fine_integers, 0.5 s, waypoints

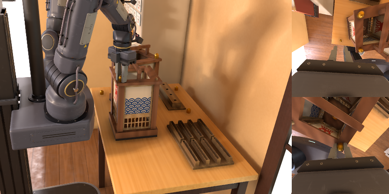R 285 -77 288, 0 0 -100, 50 -87 0, 21. L 382 384 364, 1 0 -100, 0 -100 0, 20. Base. Camera -10 -1144 756, 32 84 -44, 94 -32 6
28464,-7689,28757,-30351,-8093,22,2089,38184,38368,36384,-31399,-3,-87,2041,0,0,0

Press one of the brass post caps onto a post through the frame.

28446,-7719,28613,-30403,-8107,148,3296,36699,38196,32012,-31403,460,-59,4041,13,-1,-4
